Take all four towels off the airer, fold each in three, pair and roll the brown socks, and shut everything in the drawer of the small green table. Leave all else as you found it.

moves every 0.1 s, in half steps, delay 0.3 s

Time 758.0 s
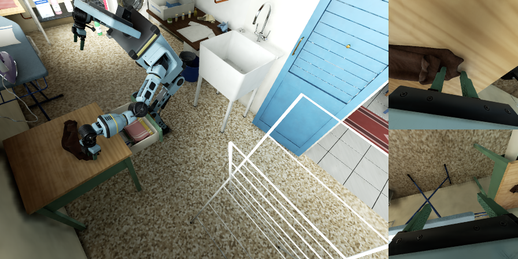C554 R308712578467591474563500423110e311692662 L372770385484598486583506445034e435726447

L500508500
L500508500500502500500
L500500500500500500500
hold
L500500500500500500500
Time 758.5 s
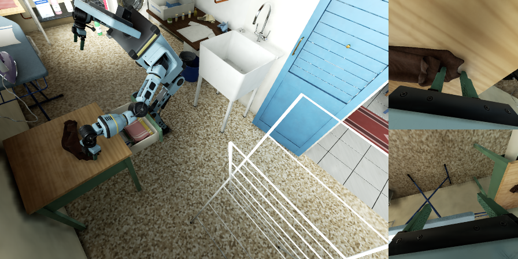C554 R308712578467591473563500423110e311692662 L372771385484598486583506445034e435727447

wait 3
L500502498
L500504498
L500506500
L498508500
hold
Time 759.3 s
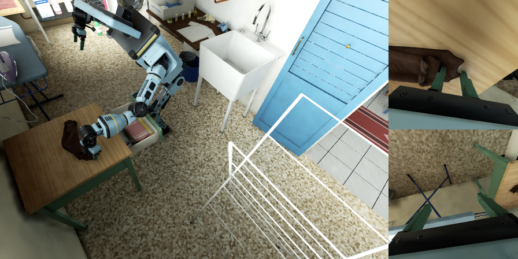C554 R308712578467591474563500423110e311692662 L372771385484598486583506445034e435727447

hold
L498508500500502500497
hold
L498508500500500500497
L496508502
L496508502500500500497
L494508503
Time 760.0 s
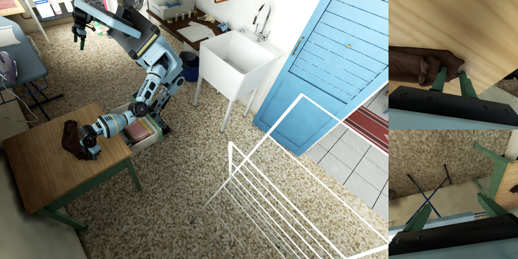C554 R308712578467591473563500423110e311692662 L371771385484598486583505444029e435727447

L496508502500500498497
L496508502
L496508502500500500497
hold
L496508502500500500497
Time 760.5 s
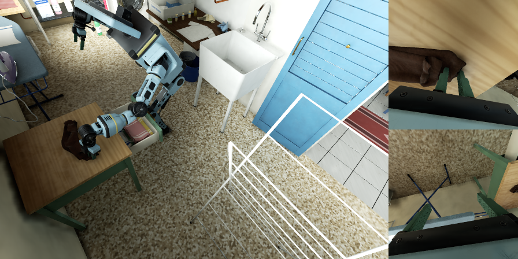C554 R308712578467591473563500423110e311692662 L371771386484598485583505445022e434727447

hold
L496510502500500498495
hold
L500508500502500498497
hold
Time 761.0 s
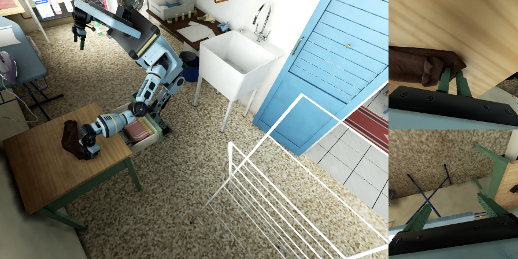C554 R308712578467591473563500423110e311692662 L370771386483598485583506444011e434727447

L502508500500500500497
hold
L502510500
hold
hold
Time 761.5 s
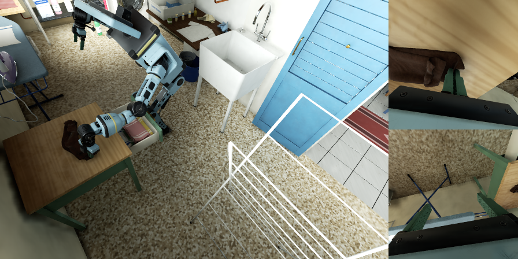C554 R308712578467591473563500423110e311692662 L369771386484598486583506444003e433726447

L502510498500500498504
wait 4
L498496500495500494500
L496488502493500491500
L494482503491500489500
L494478503491500489500
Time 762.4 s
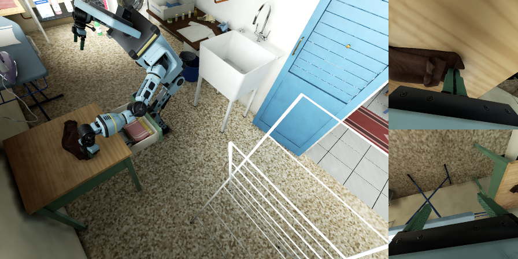C554 R308712578467591473563500423110e311692662 L369771386484598486583505444003e433726447

L494476505491500489500
L494476505491500489500
L490482505489502487500
L489488507487502487500
L487492509487500487500
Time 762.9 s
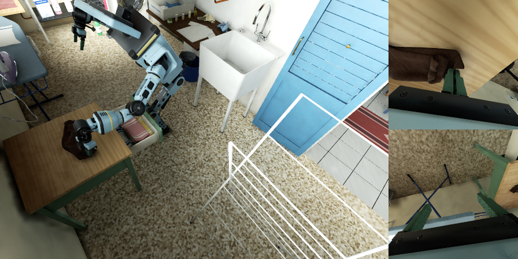C554 R308712578467591474563500423110e311692662 L368766387493597478583493445003e431725448

L487492509487500487500
L487490509486502485500
L489488509486502485500
L489490509487502487500
L487492509487502487500
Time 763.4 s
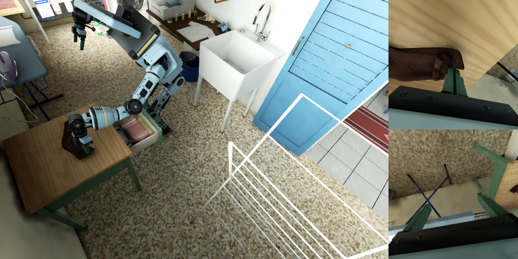C554 R308712578467591474563500423110e311692662 L365763389504594467581477446003e427724449

L485496510486502485500
L485500512486500485500
L483504512486500485500
L483502510488502485500
L485502510488502485500
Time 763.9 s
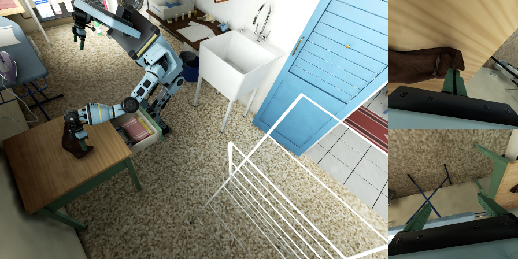C554 R308712578467591474563500423110e311692662 L362760392515588455576460448003e422723452

L485504512489502487500
L483504512489502487500
L483502510488502485500
L485508510489500487500
L487514509491500489500
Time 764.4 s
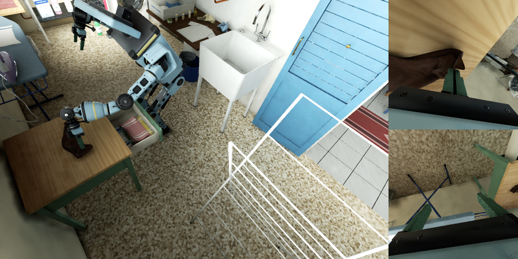C554 R308712578467591474563500423110e311692662 L358761395526579445569445453003e414722456

L489516507493500491500
L489514507495500490500
L489516509495500488500
L489514509493500491500
L492508505495500494500
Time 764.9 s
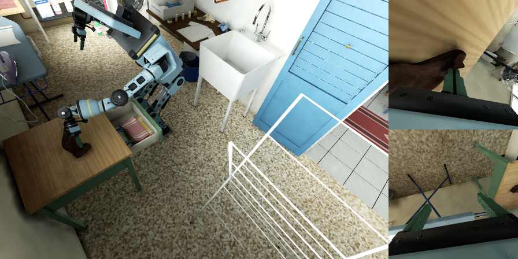C554 R308712578467591474563500423110e311692662 L354764397534571438562434459003e405720463

hold
hold
hold
L494500503496506502500
L493500507494510505510
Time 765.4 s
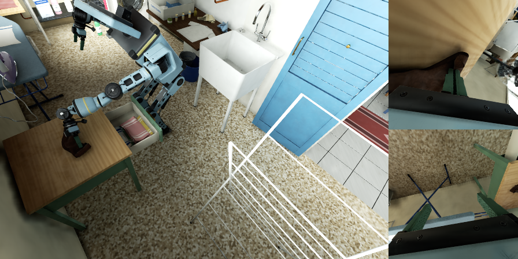C554 R308712578467591474563500423110e311692662 L352766399539566435558428461003e396716471

L498500504496510504505
L500496500498510502508
L500496500498508502500
L500496500498506504511
hold
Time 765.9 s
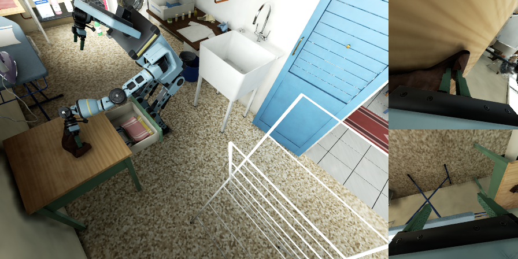C554 R308712578467591474563500423110e312692662 L351766399533565432557429460013e404722466

L500496500500502500504
L500496500
L500494500500502500500
L492490505502504504500
L485488512503508506504
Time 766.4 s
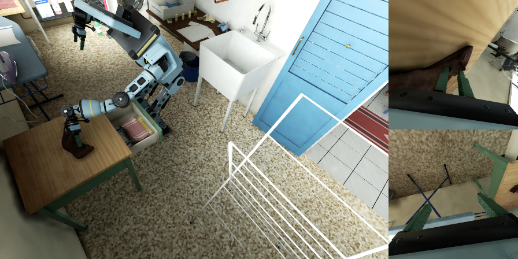C554 R308712578467591474563500423110e312692662 L351765399529565430557429458022e408725463

L481484514503510506500
L483484514503510506503
L491482507507506511500
L498482502513502513504
L502480500516498514500
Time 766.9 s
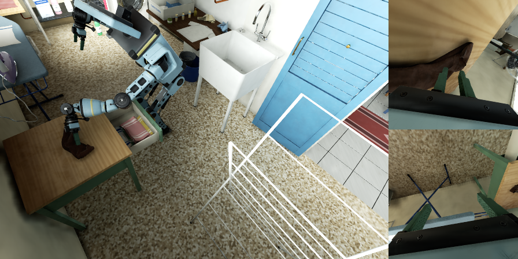C554 R308712578467591474563500423110e311692662 L348762401523567429556432454026e410725461

L502480500516498514503e518490482
L504480500516498514500e520490482
L504478500516498514504
L502480502516498514500
L502482500516500514500
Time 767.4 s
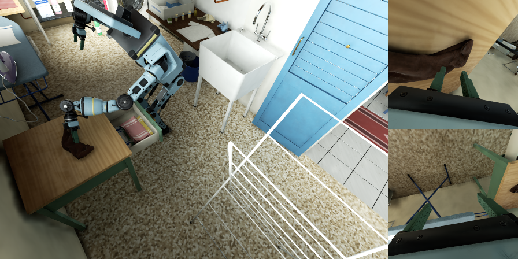C554 R308712578467591474563500423110e311692662 L347757402513576437563444446036e414725457

L506490495516498518500
L511498493518498520505
L511502491520498520500
L511504491520498520500
L511504491520498522500
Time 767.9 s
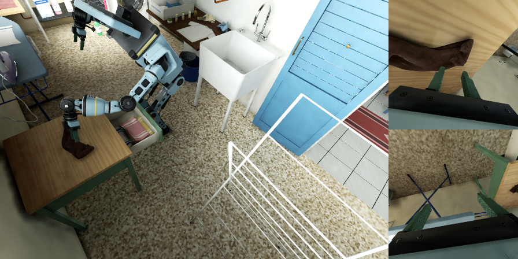C554 R308712578467591473563500423110e311692662 L348752402502586449570463440040e419723453

L511502491520496522505
L511502491520496520500
L509500491520498522500
L509500491520498522500
L511500491520498520505
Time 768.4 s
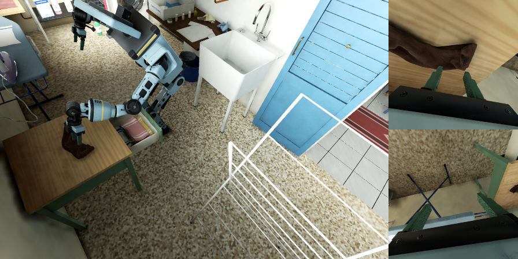C554 R308712578467591473563500423110e311692662 L351753400485593466577489437050e426726450

L511500491520498520500
L509500493520498520500
L508500495511498513500
hold
hold
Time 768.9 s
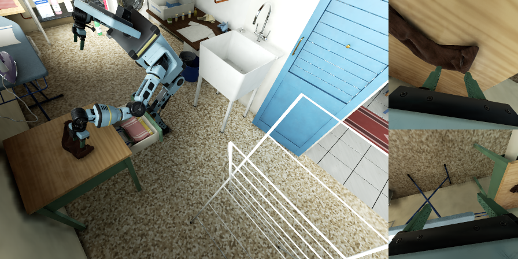C554 R308712578467591473563500423110e312692662 L354753397467593483577516439055e432728449

L498500500500500500500
hold
L500502498
L506506495504500504500
L511512493509500507500
L515514488511500509500
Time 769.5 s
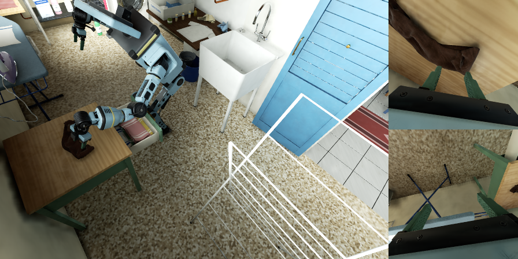C554 R308712578467591474563500423110e311692662 L355753397462592488576524440055e433729449

L513514489511500511503
L511514491511500511500
L513516491511500509500
L513514489509502509500
L511514489509502509500
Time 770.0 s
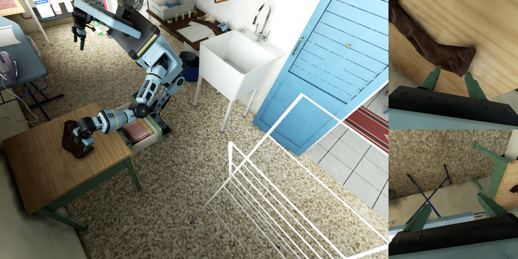C554 R308712578467591473563500423110e311692662 L358756394455589496574535443058e435729448

L506520495507500507500
L500526502505500506500
L498532504504500504500
L496528504
L498518502500500502500
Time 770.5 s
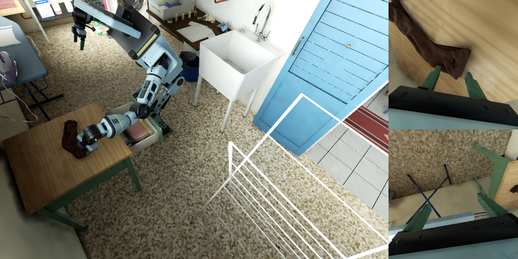C554 R308712578467591474563500423110e311692662 L360761392448586503571545445058e437730448

hold
hold
hold
hold
L500504500
L500506500
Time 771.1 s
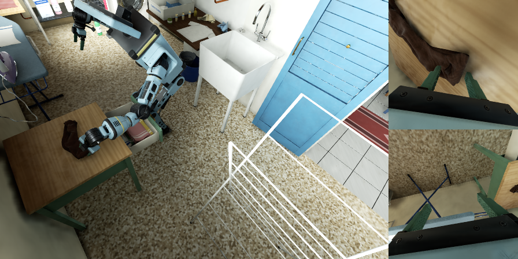C554 R308712578467591474563500423110e311692662 L360765393447584504570547446058e438733449

L500506502
L500506500
L500506500
L500500500
hold
hold
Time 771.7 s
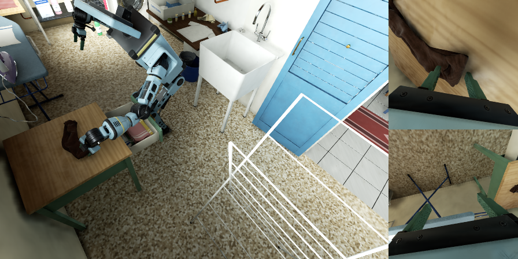C554 R308712578467591473563500423110e311692662 L360766393446584504570547446058e438733449

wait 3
L498500500500500500495
L496500502
L496502502502498500495
L496502502500498500495
L496502502500500500495
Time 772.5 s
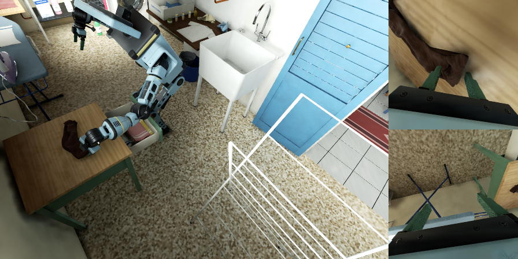C554 R308712578467591474563500423110e311692662 L359766393447584504570547446053e438733449

L496504502500502500495
L496504502500500500495
L498502502500500500495
L498502502500500500495
L496504502500500500495
